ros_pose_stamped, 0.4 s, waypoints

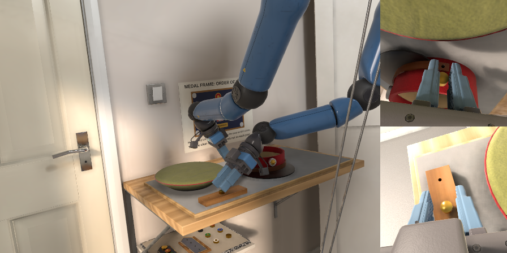R 371 258 57, 9 78 -61, 99 -12 0, 34. L 555 82 71, -14 -45 -88, 95 -30 0, 16. Base. Camera -357 777 383, 85 -50 -15, -52 -85 -9
right_pose: {position: {x: 0.3714, y: 0.2576, z: 0.0570}, orientation: {x: -0.672, y: -0.596, z: -0.327, w: 0.294}}
right_gripper: {position: 0.0342}
left_pose: {position: {x: 0.5553, y: 0.0818, z: 0.0712}, orientation: {x: 0.781, y: 0.575, z: -0.196, w: 0.142}}
left_gripper: {position: 0.0165}
base: {forward: 0.0000, left: 0.0000, turn_left: 0.000}

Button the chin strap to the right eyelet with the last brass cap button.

right_pose: {position: {x: 0.3719, y: 0.2580, z: 0.0475}, orientation: {x: -0.672, y: -0.596, z: -0.328, w: 0.293}}
left_pose: {position: {x: 0.5552, y: 0.0818, z: 0.0713}, orientation: {x: 0.781, y: 0.575, z: -0.196, w: 0.142}}
left_gripper: {position: 0.0000}
base: {forward: 0.0000, left: -0.0001, turn_left: 0.000}
